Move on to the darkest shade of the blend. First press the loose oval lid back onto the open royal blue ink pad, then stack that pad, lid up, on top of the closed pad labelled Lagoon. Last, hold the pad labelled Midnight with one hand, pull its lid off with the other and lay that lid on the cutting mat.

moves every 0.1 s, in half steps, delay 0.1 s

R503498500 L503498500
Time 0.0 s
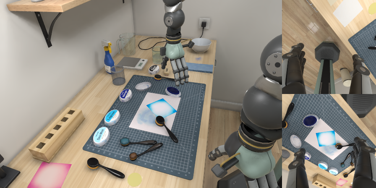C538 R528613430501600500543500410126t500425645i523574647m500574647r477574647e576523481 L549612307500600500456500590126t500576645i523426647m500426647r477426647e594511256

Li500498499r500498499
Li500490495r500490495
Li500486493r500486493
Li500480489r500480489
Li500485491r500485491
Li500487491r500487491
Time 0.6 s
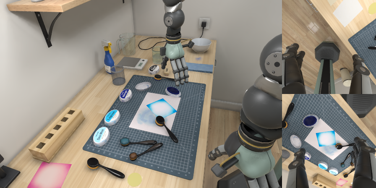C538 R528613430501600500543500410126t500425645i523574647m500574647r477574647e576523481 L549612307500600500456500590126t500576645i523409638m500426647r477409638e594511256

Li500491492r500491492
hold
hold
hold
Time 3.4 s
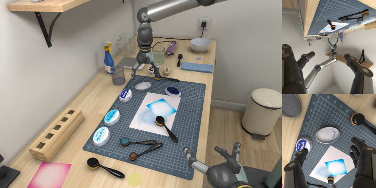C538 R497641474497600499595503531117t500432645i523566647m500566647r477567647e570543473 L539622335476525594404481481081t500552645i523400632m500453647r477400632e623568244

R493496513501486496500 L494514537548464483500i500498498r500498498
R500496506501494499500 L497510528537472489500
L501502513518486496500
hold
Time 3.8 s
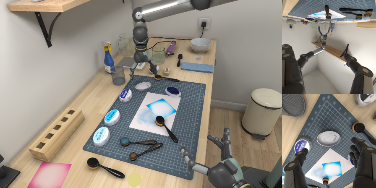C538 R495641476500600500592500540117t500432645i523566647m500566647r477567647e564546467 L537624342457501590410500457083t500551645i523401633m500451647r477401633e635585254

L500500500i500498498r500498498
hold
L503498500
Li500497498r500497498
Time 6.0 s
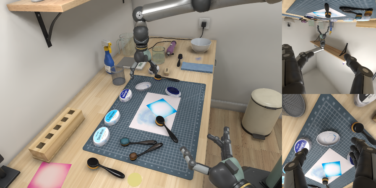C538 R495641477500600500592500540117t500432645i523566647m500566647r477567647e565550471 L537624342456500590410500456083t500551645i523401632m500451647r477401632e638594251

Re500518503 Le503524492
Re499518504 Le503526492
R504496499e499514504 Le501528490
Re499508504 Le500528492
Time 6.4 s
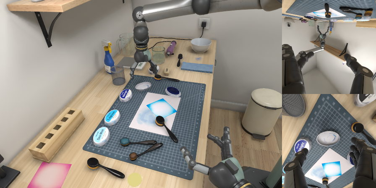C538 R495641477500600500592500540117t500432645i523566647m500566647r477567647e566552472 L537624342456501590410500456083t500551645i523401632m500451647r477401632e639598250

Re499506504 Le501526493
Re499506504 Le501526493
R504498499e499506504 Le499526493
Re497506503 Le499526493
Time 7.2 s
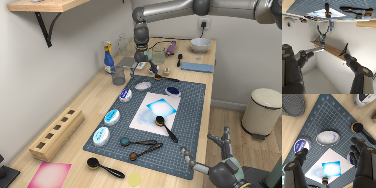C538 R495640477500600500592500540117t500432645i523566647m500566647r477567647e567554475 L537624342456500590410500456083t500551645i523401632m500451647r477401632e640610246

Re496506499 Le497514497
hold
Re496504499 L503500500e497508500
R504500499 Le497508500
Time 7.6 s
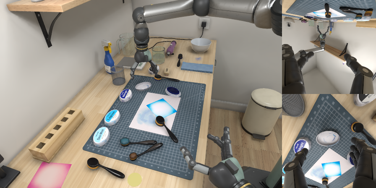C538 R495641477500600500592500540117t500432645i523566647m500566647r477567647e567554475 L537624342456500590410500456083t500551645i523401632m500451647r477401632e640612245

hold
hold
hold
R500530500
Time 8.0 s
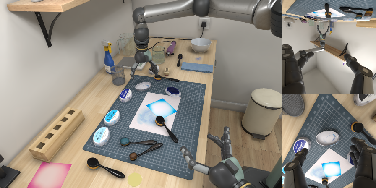C538 R496641477500600500592500540117t500432645i523566647m500566647r477567647e567555476 L537624342456500590410500456083t500551645i523401632m500451647r477401632e640613245

R496562501
R496570501
R499560501
R503552500
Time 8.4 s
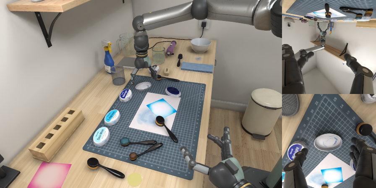C538 R494653477500600500592500540117t500432645i523567647m500567647r477567647e564559473 L537624342456500590410500456083t500551645i523401632m500451647r477401632e640613245

R504542499
R503524497499500501500
hold
hold
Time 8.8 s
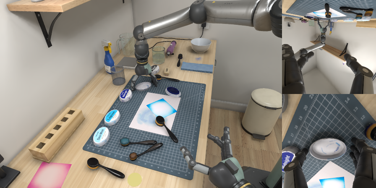C538 R495660477500600500592500540117t500432645i523567647m500567647r477567647e563561472 L538624342456500590410500456083t500551645i523401632m500451647r477401632e640613245

Rt500504500i500498500m500498500r500498500
Rt500507500i500494500m500494500r500495500
Rt500510500i500491500m500491500r500491500
Rt500511500i500488500m500488500r500488500
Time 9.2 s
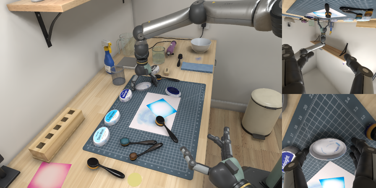C538 R495660477500600500592500540110t500437645i523564646m500564646r477564646e563561472 L538624342456500590410500456083t500551645i523401632m500451647r477401632e640613245

Ri500487500m500487500r500487500
R500502500t500507501i500487501m500487501r500487501
Rt500506501i500486501m500486501r500486501
Rt500494500i500486501m500498501r500486501
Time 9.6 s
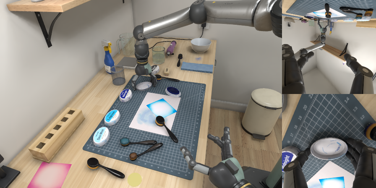C538 R495660477501600500592500540095t500442645i523555646m500555646r477555646e563561472 L538624342456500590410500456083t500551645i523401632m500451647r477401632e640613245

Ri500487500r500487500
Rt500505501i500500501m500496501r500500501
Rt500517501i500494500m500489500r500494500
Rt500525500i500491500m500485500r500491500
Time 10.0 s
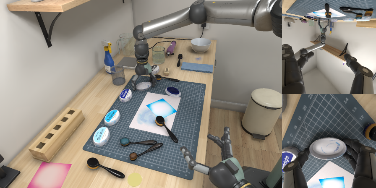C538 R495660477501600500592499540094t500442645i523548646m500554647r477548647e562561471 L538624342456500590410500456083t500551645i523401632m500451647r477401632e640613245

Rt500520500i500489500m500485500r500489500
Rt500519500i500487500m500482500r500488500
Ri500486500m500480500r500491500
Rr500493500
hold
R500500497
R500478494
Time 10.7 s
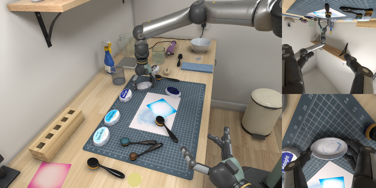C538 R495660477501600500592499540092t500445645i523548646m500555646r477543646e562561471 L538624342456500590410500456083t500551645i523401632m500451647r477401632e640613245

R501456490499496504500
R510444479500490506500r500497500
R516446459499484507500
R520454441499474510500
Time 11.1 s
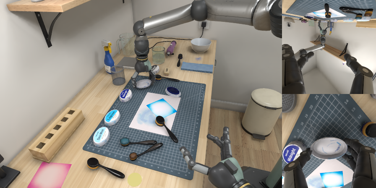C538 R495653475499600500590501543092t500444645i523547646m500554646r477541646e566558475 L537624342456500590410500456083t500551645i523401632m500451647r477401632e640613245

R525460425497466511500
R528466411497460511500
R531468400497456511500
R532470396496454510500
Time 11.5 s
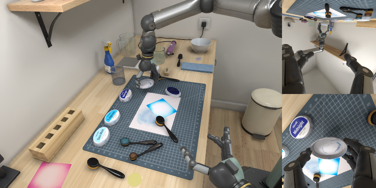C538 R499645459491600497577509563092t500444645i523547646m500554646r477541646e574551480 L538624342456500590410500456083t500551645i523401632m500451647r477401632e640613245

R532470398497454508500
R531470400497454506500
R531470397497454503500
R532470396499454501500
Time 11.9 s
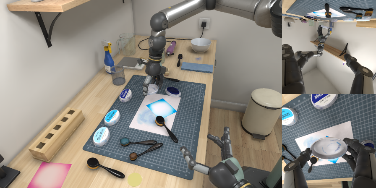C538 R506638434487599491546514587092t500444645i523547646m500554646r477541646e575550481 L538624342456500590410500456083t500551645i523401632m500451647r477401632e640613245

R529470396501454501500
R529470398503454500500
R529472401503456497500e442520459 Le499500501
R523478421503466497500e448502461
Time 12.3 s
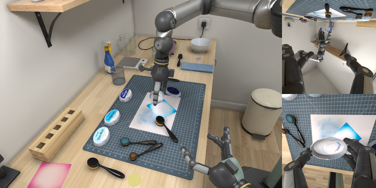C538 R512632415489599488518514597092t500444645i523547646m500554646r477541646e568554476 L537624342456500590410500456083t500551645i523401632m500451647r477401632e640613245

R516482442504476499500e458488469
R516488456503482497500e465482473
R514488458503482497500e468482473
R516486451503478497500e462476464 Le497502500
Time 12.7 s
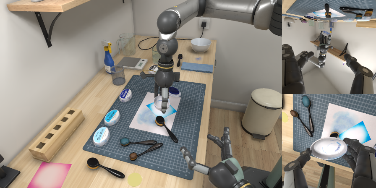C538 R515629401493599489497511599092t500444645i523547646m500554646r477541646e559552469 L537624342456500590410500456083t500551645i523401632m500451647r477401632e640613245

R522480428507468496500e445462439 Le496502501
R526474407510462496500e433446415
R529474401513462496500e433440400
R532476407511466497500e446434399
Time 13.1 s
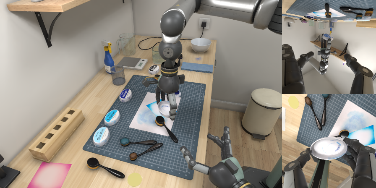C538 R520624383498600494472505596092t500444645i523547646m500554646r477541646e545541451 L537624342456500590410500456083t500551645i523401632m500451647r477401632e640613245

R532484418509476497500e461438409
R530488434504484499500e475450423
R520494461501492499500e486474455
Re496492484
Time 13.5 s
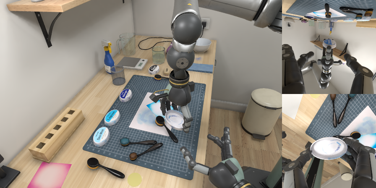C538 R525621368500600500457500590092t500444645i523547646m500554646r477541646e539531438 L538624342456500590410500456083t500551645i523401632m500451647r477401632e640613245

hold
hold
hold
hold
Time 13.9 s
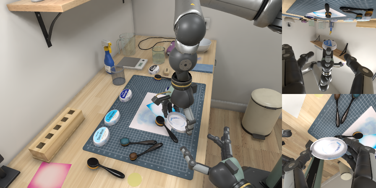C538 R526621367500600500456500590092t500444645i523547647m500554646r477541646e539530436 L538624342456500590410500456083t500551645i523401632m500451647r477401632e640613245

R501498499
R500498497
hold
hold
L500498503500498500500
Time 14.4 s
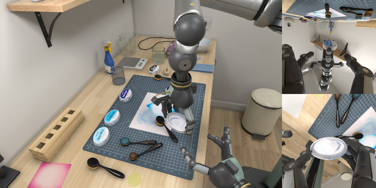C538 R525621366500600500456500590092t500444645i523547646m500554646r477541646e539530436 L537624342456500590410500456083t500551645i523401632m500451647r477401632e640613245

L493498524500496500500
L483496545500492500500
L478496552500492500500
L480498548
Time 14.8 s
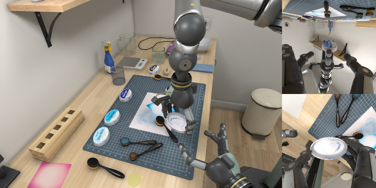C538 R526621366500600500456500590092t500444645i523547646m500554646r477541646e539530436 L535624347454500589411500454083t500551645i523401632m500451647r477401632e638615248

L481500544500498500500
L480498539500498500500
L481496535500498500500
L483496534
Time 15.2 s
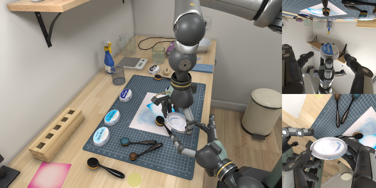C538 R525621366500600500456500590092t500444645i523547646m500554646r477541646e539530436 L530624357451500587413501451083t500551645i523401632m500451647r477401632e631617257

L491498520
hold
hold
Lt500498500i500496497m500502500r500496497
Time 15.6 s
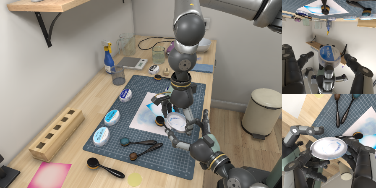C538 R525621366500600500456500590092t500444645i523547647m500554646r477541646e539530436 L528624361451500587413500451083t500551645i523401632m500451647r477401632e629618259

Lt500495500m500505500
Lt500492500m500508500
Lt500489500m500511500
Lm500512500
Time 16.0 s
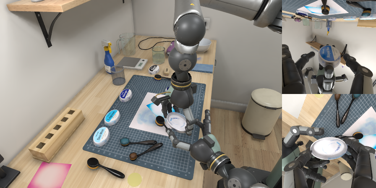C538 R525621366500600500456500590092t500444645i523547646m500554646r477541646e539530436 L528624361451500587413501451072t500546645i523398629m500456647r477398629e630618259

L503498500m500505500
Lm500505500
Li500501501m500506499r500501501
Lt500491498i500504503m500516497r500504503
Lt500484497i500506505m500524494r500506505
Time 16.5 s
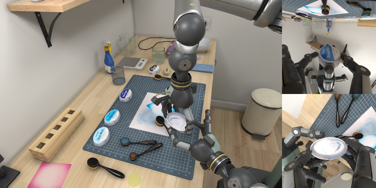C538 R525621366500600500456500590092t500444645i523547646m500554646r477541646e539530436 L528624361451500587413501451060t500541645i523398629m500463647r477398629e630618259

Lt500483497i500506505m500525494r500506505
Lt500482497i500506505m500526494r500506505
Li500506505r500506505
Li500507505r500507505
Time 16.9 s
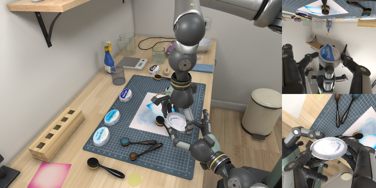C538 R525621366500600500456500590092t500444645i523547647m500554646r477541646e539530436 L528624361451500587413501451057t500540645i523405635m500465646r477405635e630618259

Li500507505r500507505
hold
hold
L501498499
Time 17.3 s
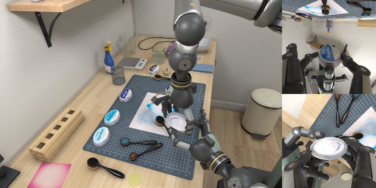C538 R525621366500600500456500590092t500444645i523547647m500554646r477541646e539530436 L528624361451500587413501451057t500540645i523412640m500465646r477412640e630618259

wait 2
Rt500510501i500494500m500490501r500499500 L501498499
Rt500501500i500500501m500500501r500500501
Rt500499500i500501500m500501500r500501500
L501498499
Rt500499500i500500499m500500499r500501500
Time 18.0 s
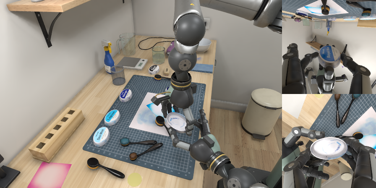C538 R525621366500600500456500590096t500442645i523548647m500556646r477542647e539530436 L527624361451500587413501451057t500540645i523412641m500464646r477412641e629618259

Rt500499500i500501500m500501500r500502500
Rt500495500i500505500m500505500r500506500
Rt500493500i500512500m500509500r500512500
Rt500493500i500516500m500510501r500518500
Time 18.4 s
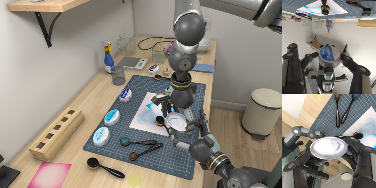C538 R526621366500600500456500590104t500438645i523553647m500560646r477548647e539530436 L527624361451500587413501451057t500540645i523412641m500464646r477412641e629618259

Rt500492500m500510500r500518500
Rt500494500i500508500r500513500
Rt500497500i500503500
Rt500500499m500499500
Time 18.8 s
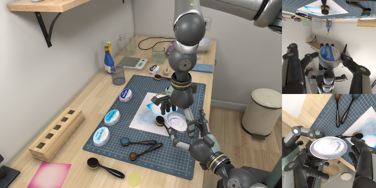C538 R526621366500600500456500590121t500431645i523567647m500570646r477566647e539530436 L527624361451500587413501451057t500540645i523412641m500464646r477412641e629618259

Rt500501500m500498500
R503482500m500497500e503484497
R503450500e513452496 L503498500501500499500
R504420499e523428495 L503498500506500489500
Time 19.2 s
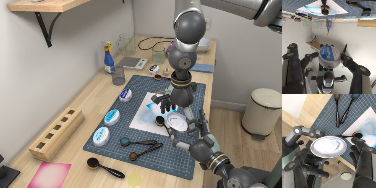C538 R525617366500600500456501590117t500432645i523567647m500567647r477566647e540525436 L527624361451500587413501451057t500540645i523412641m500464646r477412641e629617259

R504406499e531420495 L504498499513500476500
R503406500e533424493 L501496499523500461500
R501412499e533432493 L501498499532500444500
R501430499e524454493 L503498500540500430500
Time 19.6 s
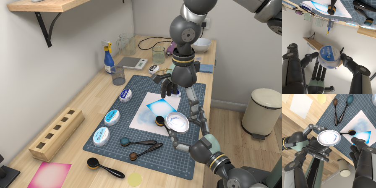C538 R526599366500600499456500590117t500432645i523567647m500567647r477566647e546512436 L527624361451500587416527453057t500540645i523412641m500464646r477412641e630619261

R501450499e517468492 L503500500546500418500
R503472500e511478492 L500498500547500414500
R503488500 L501498499549500413500
L501498499549500413500
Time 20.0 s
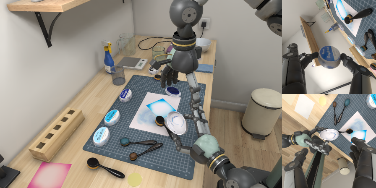C538 R526590366500600499456501590117t500432645i523567647m500567647r477566647e551504436 L527624361451500587458588476057t500540645i523412641m500464646r477412641e633624268

L503498500550500411500
L503498500549500413500
L501498499549500413500
L501498499550500411500
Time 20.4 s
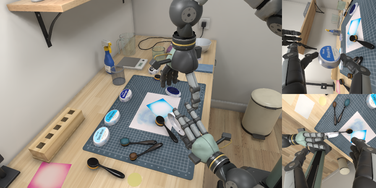C538 R525590366500600500456501590117t500432645i523567647m500567647r477566647e551504435 L527624361451501587515599508057t500540645i523412641m500464646r477412641e635627274

R503502500e501494493 L503498500549500413500
R503508500e501494493 L503498500549500413500
R504516499 L501496499550500411500
R504528499 L501498499550500411500
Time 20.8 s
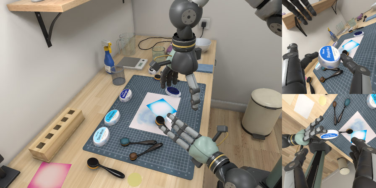C538 R526592366500600500456500590117t500432645i523567647m500567647r477566647e551504435 L527624361451500587575551542057t500540645i523412641m500464646r477412641e636630285

R501538499 L503498500549500413500
R503534500 L503498500537500432500
L503498500519500468500
L504498499504500493500
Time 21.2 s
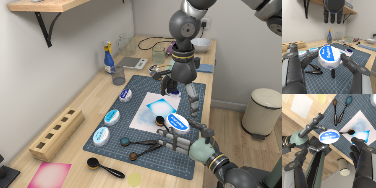C538 R525599366501600500456500590117t500432645i523567647m500567647r477566647e548507435 L527624361452500588587500548057t500540645i523412641m500464646r477412641e636631291

R503496497 L503498497
hold
R501514499500496503500
R501542501499492507500
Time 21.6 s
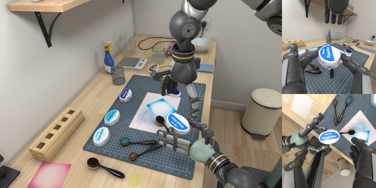C538 R525599366500600500456500590117t500432645i523567647m500567647r477566647e548507435 L527624361452500587587499548057t500540645i523412641m500464646r477412641e636631290

R503560503499490507500
R501560501497490506500
R501556501497492506500e480544505
R503550500497494506500
